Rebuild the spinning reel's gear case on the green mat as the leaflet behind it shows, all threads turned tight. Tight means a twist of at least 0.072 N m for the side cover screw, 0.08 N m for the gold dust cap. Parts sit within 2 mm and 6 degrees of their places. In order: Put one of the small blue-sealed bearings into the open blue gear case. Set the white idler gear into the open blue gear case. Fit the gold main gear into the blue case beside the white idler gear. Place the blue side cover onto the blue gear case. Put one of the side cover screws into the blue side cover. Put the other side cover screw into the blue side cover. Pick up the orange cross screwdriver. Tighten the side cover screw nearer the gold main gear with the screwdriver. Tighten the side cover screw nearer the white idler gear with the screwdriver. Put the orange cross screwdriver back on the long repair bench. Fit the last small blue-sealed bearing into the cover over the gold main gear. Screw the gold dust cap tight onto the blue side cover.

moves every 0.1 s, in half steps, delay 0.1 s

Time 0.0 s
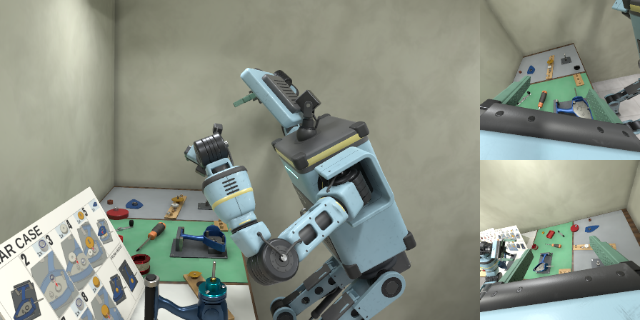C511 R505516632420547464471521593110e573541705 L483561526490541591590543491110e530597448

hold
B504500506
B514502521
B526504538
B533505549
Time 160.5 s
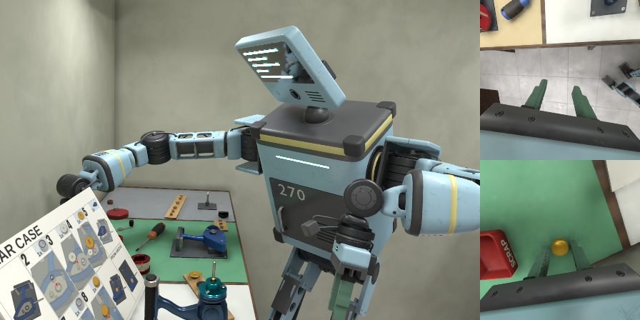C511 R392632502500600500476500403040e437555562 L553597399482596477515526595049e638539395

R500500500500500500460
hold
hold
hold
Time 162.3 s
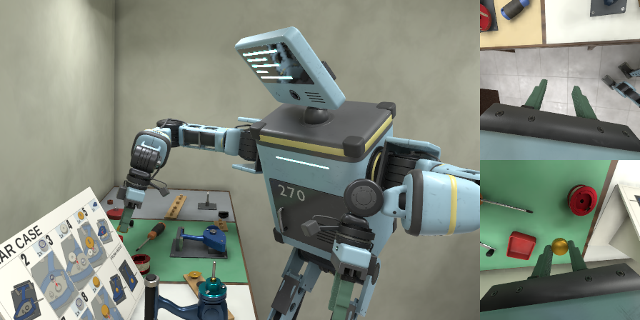C511 R429608507474595485539496408031e443545592 L553597399482596477515526595049e638540395

R621498472510440502500
R619498465511442500500
R619498461511442500500
R613494452509442499500
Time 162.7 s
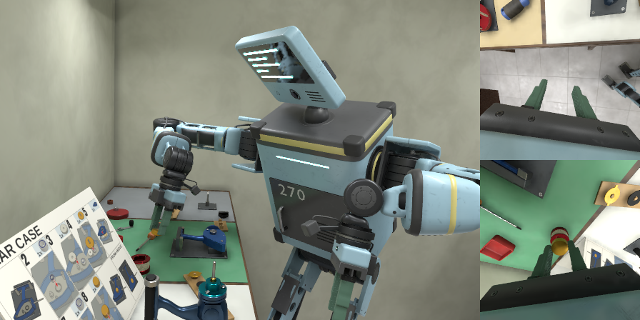C511 R455606501479596481575503434031e440544584 L553597399482596477515526595049e638539395

R607490446510446497500e482482388
R592488446508452497500e492480389
R575490450506460496500e501484404
R556492462505472498500
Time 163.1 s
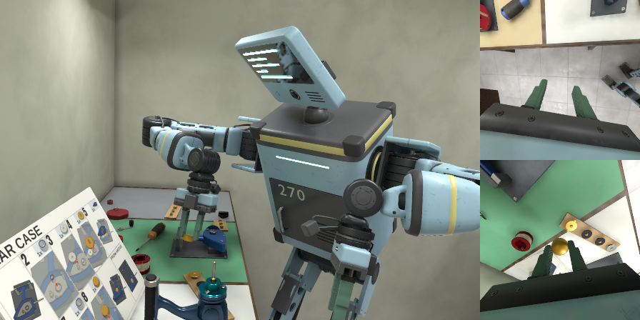C511 R478604490488597481595506471031e437541560 L553597399482596477515526595049e638539395

R541494473503480497500
R523498485501488498500
hold
R498500499500500500500
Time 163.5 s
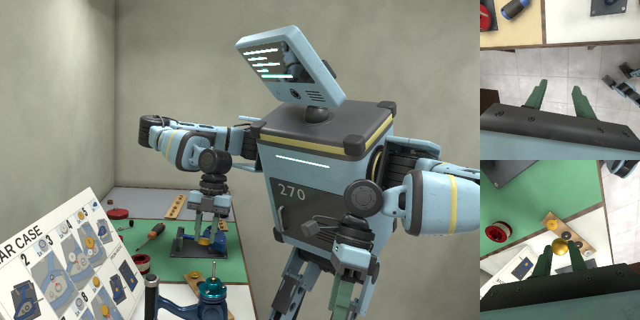C511 R488603484492598482599505487031e437539548 L553597399482596477515526595049e638539395

hold
B500500499
B496499492
B488497478
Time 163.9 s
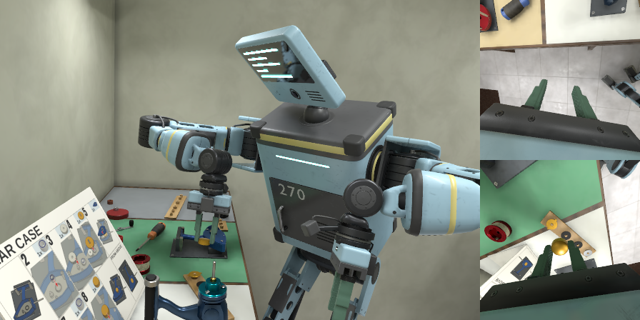C511 R488603484492598482599505487031e437539548 L553597399482596477515526595049e638539395

R500498504 B480496462
B473495448
B468494438
B466493433
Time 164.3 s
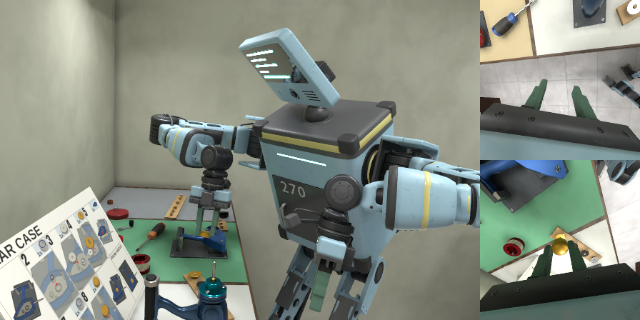C511 R487603501491598483597505476031e445539570 L543597409480596479525526593049e628539396

B466493434
B469494440
B474495449
B481496462
